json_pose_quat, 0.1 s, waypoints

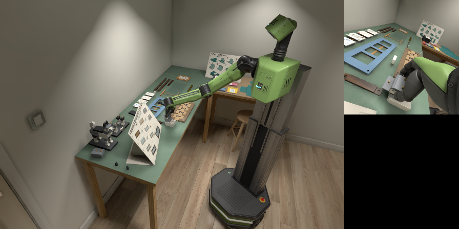R 378 -588 93, 9 -17 -98, -87 -49 1, 40, tips 15 18 125, 24 73 125, 7 73 125, -10 43 56. Base. Camera 1212 553 1072, -50 -65 -57, -80 60 2
{"arm": {"position": [0.378, -0.588, 0.093], "rotation": [0.051, 0.860, -0.502, 0.082], "gripper": 0.040, "thumb": [0.015, 0.018, 0.125], "index": [0.024, 0.073, 0.125], "middle": [0.007, 0.073, 0.125], "ring": [-0.010, 0.043, 0.056]}, "base": [0.000, 0.000, 0.000]}

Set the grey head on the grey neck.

{"arm": {"rotation": [0.055, 0.860, -0.501, 0.077], "gripper": 0.044, "thumb": [0.015, 0.016, 0.125], "index": [0.024, 0.076, 0.125], "middle": [0.007, 0.076, 0.125], "ring": [-0.010, 0.042, 0.056]}}
